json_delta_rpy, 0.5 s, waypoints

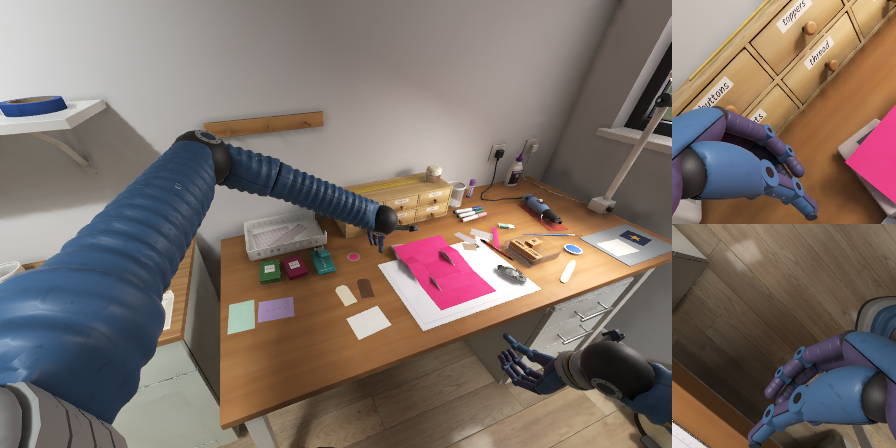R 619 -166 36, 65 64 -42, -29 -29 -91, 29, tips 15 19 144, 23 63 142, 6 63 142, -10 64 137. L 858 248 38, 15 -2 -99, -83 -54 -12, 21, tips 15 -24 145, 23 -59 142, 6 -59 142, -10 -60 138. Camera 96 38 674, 73 37 -57, 44 -90 -2

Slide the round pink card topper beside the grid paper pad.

{"right": {"thumb": {"thumb_x": 0.0, "thumb_y": -0.3, "thumb_z": 0.0}, "index": {"index_x": 0.0, "index_y": 0.6, "index_z": -0.6}}, "left": {"position": {"x": -19.2, "y": 42.0, "z": -3.0}, "rotation": {"roll": 0.3, "pitch": -0.3, "yaw": 7.4}, "thumb": {"thumb_x": -0.1, "thumb_y": 0.2, "thumb_z": -0.1}, "index": {"index_x": 0.0, "index_y": -0.1, "index_z": 0.0}, "middle": {"middle_x": 0.0, "middle_y": 0.3, "middle_z": 0.3}, "ring": {"ring_x": 0.0, "ring_y": 0.1, "ring_z": 0.0}}}
